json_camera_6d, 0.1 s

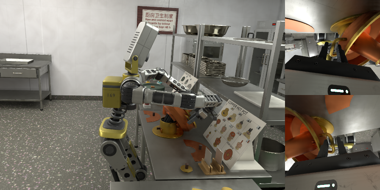R 296 163 1503, -68 62 39, -16 39 -91, 28. L 228 109 1824, -66 57 -49, 53 -10 -84, 27. Base. Camera 690, 5 -96 -27
{"right": {"position": [0.296, 0.163, 1.503], "rotation": [0.717, 0.677, 0.169, -0.158, 0.394, -0.905], "gripper": 0.028}, "left": {"position": [0.228, 0.109, 1.824], "rotation": [0.530, 0.815, 0.233, 0.528, -0.103, -0.843], "gripper": 0.027}, "base": [0.000, 0.000, 0.000]}

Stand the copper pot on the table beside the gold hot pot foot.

{"right": {"position": [0.294, 0.165, 1.504], "rotation": [0.717, 0.677, 0.169, -0.159, 0.394, -0.905], "gripper": 0.028}, "left": {"position": [0.226, 0.111, 1.822], "rotation": [0.530, 0.815, 0.233, 0.528, -0.103, -0.843], "gripper": 0.027}, "base": [0.000, 0.000, 0.000]}
